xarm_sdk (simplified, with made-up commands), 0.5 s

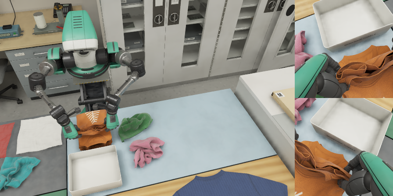R 661 -60 911, -48 25 -84, 87 12 -47, 0, tips 16 39 124, 16 57 125, 7 45 63, -10 43 56, -22 41 51. L 643 92 909, -40 -36 -84, -87 -12 47, 0, tips 15 -38 123, 16 -57 124, 7 -45 63, -10 -43 56, -22 -42 51. Base. Camera 1578 188 2077, -69 12 -71, 18 98 -1
right.set_servo_cartesian([660.5, -59.7, 911.0, -150.8, -15.9, 89.2])
right.set_gripper_position(0)
right.move_thumb(15.9, 39.3, 123.6)
right.move_index(16.1, 57.1, 125.0)
right.move_middle(6.8, 44.7, 63.1)
right.move_ring(-9.8, 42.9, 55.5)
right.move_little(-21.7, 41.3, 50.8)
left.set_servo_cartesian([643.0, 91.8, 909.2, 150.8, -15.4, -73.5])
left.set_gripper_position(0)
left.move_thumb(15.3, -38.2, 122.9)
left.move_index(16.1, -57.4, 124.0)
left.move_middle(6.8, -44.6, 62.6)
left.move_ring(-9.9, -42.5, 56.1)
left.move_little(-21.7, -41.7, 51.1)
base.move(0.0, 0.0, 0.0)

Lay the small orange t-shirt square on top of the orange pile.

right.set_servo_cartesian([666.1, -57.7, 892.4, -149.4, -15.5, 88.8])
right.move_thumb(17.9, 58.5, 115.5)
right.move_index(19.0, 37.8, 116.9)
right.move_ring(-10.0, 42.8, 55.6)
right.move_little(-21.2, 41.0, 51.2)
left.set_servo_cartesian([649.4, 93.0, 890.5, 149.4, -15.3, -73.1])
left.move_thumb(17.1, -54.4, 116.5)
left.move_index(18.5, -41.2, 117.1)
left.move_ring(-10.0, -42.8, 55.9)
left.move_little(-21.4, -41.7, 51.1)
